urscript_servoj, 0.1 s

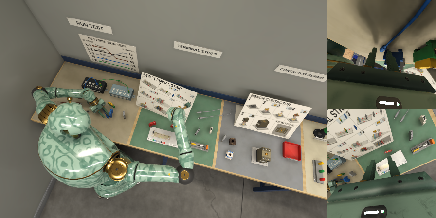R joints 109 65 -92 112 -119 93 -160, 489 -293 314, 36 13 -93, 3 -99 -13, 34. L joints 20 66 -52 117 -104 60 -85, 288 195 29, -9 -66 -75, 99 -12 -1, 28. Torso joints 394. Base. Camera 44 -457 1415, 36 21 -91, 58 -82 4
servoj([1.8958, 1.1327, -1.6011, 1.9587, -2.0700, 1.6298, -2.7950]) # right
rq_move(176) # right
servoj([0.3489, 1.1433, -0.9049, 2.0453, -1.8164, 1.0527, -1.4855]) # left
rq_move(190) # left
set_torso([0.394])
set_base([0.000, 0.000, 0.0000])

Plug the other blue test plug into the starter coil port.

servoj([0.3444, 1.1316, -0.9113, 2.0345, -1.8250, 1.0457, -1.4857]) # left
